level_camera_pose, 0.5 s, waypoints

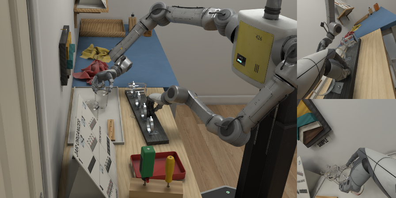R -189 844 1725, 3 37 -93, -100 0 -4, 39, tips 12 12 134, 16 86 135, 7 49 68, -11 47 61. L 76 935 1680, -19 96 19, 67 27 -69, 0, tips 19 -55 131, 24 -62 136, 6 -48 131, -11 -55 131. Camera 968, 3 46 89, 100 -6 0
R453711681503537407400500496039t500500500i500500500m500500500r500500500 L519734670481596519567527431000t500500500i500500500m500500500r500500500

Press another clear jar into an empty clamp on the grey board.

R454709681498542409401509506024t500532494i504470493r500499500 L519735670482597518568526431000t502479489i497520492m500501500
